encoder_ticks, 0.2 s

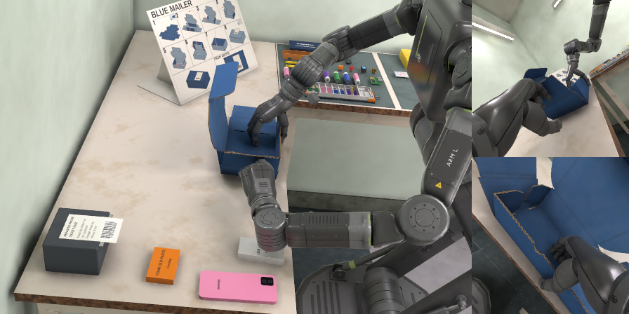R joints 45 33 -70 111 27 -75 52, 413 -63 840, -8 -3 -100, 94 33 -9, 56, tips 16 13 124, 19 88 124, 4 79 125, -12 79 121, -27 81 109. L joints 21 40 -26 69 140 -72 -103, 444 194 880, 18 -79 -59, -13 58 -81, 34, tips 16 -13 125, 15 -80 126, 6 -44 74, -10 -40 66, -21 -39 59. Torso joints 343. Base. Camera 496 1343 1694, 0 -84 -55, -99 -6 9
2555,2420,1253,3312,2357,1191,2645,56,16,13,124,19,88,124,4,79,125,-12,79,121,-27,81,109,2286,2498,1747,2835,3637,1225,875,34,16,-13,125,15,-80,126,6,-44,74,-10,-40,66,-21,-39,59,343,0,0,2048

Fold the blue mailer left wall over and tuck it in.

2555,2411,1244,3289,2380,1184,2632,54,15,14,124,21,86,125,4,80,125,-12,79,121,-27,81,109,2286,2489,1734,2867,3643,1258,883,34,15,-13,125,15,-80,125,6,-44,74,-10,-40,66,-21,-39,59,342,0,0,2048
